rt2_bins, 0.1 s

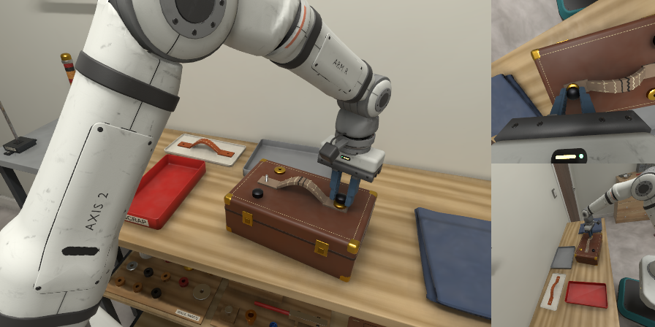R 577 -174 939, -2 0 -100, 10 100 0, 24. Camera 58 -292 1355, 68 48 -56, 56 -83 -1

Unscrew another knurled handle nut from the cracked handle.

0 128 128 128 128 128 151 255
